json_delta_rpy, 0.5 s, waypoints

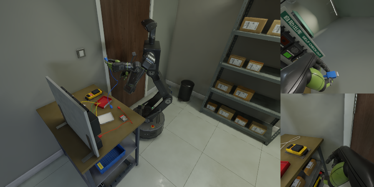R 322 95 121, 38 59 -71, 85 -53 0, 19, tips 15 23 124, 15 71 125, 6 43 74, -10 41 66, -21 39 59. L 348 476 496, 88 -45 13, -45 -89 1, 6, tips 14 -32 124, 15 -61 125, 7 -45 63, -10 -43 56, -22 -42 51. Base. Camera 58 1402 909, 3 -80 -60, -100 -6 3

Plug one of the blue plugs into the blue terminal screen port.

{"right": {"position": {"x": -0.5, "y": -0.3, "z": 0.0}, "rotation": {"roll": 0.0, "pitch": -0.1, "yaw": 0.0}, "grip": 0.19, "thumb": {"thumb_x": 0.1, "thumb_y": 0.1, "thumb_z": -0.2}, "index": {"index_x": -0.4, "index_y": -0.2, "index_z": -0.4}, "middle": {"middle_x": -0.1, "middle_y": 0.2, "middle_z": 0.3}, "ring": {"ring_x": -0.1, "ring_y": 0.0, "ring_z": 0.0}, "little": {"little_x": 0.6, "little_y": 0.1, "little_z": -0.7}}, "left": {"position": {"x": -86.0, "y": 112.1, "z": -126.6}, "rotation": {"roll": 11.4, "pitch": 21.0, "yaw": 23.4}, "grip": 0.00, "thumb": {"thumb_x": 2.0, "thumb_y": -13.0, "thumb_z": -4.0}, "index": {"index_x": 1.9, "index_y": 12.5, "index_z": -4.0}, "middle": {"middle_x": 0.0, "middle_y": -0.1, "middle_z": 0.0}, "ring": {"ring_x": -0.1, "ring_y": -0.2, "ring_z": -0.1}, "little": {"little_x": 0.4, "little_y": 0.0, "little_z": 0.0}}}
